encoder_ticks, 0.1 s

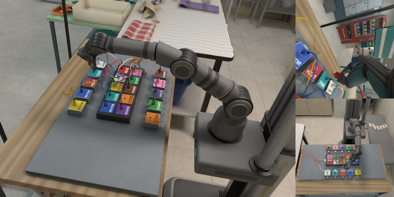R joints -2 53 -10 40 -33 54 12, 687 -136 189, -9 -56 -82, 97 -22 4, 1, tips 15 29 104, 13 49 105, 6 38 52. Torso joints 524. Base. Camera 343 777 780, 6 -77 -63, -99 -15 9
2025,2649,1933,2504,1667,2667,2184,1,15,29,104,13,49,105,6,38,52,524,0,0,2048

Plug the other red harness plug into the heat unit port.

2023,2746,1900,2484,1618,2575,2186,0,16,54,93,18,24,92,6,38,52,524,0,0,2048
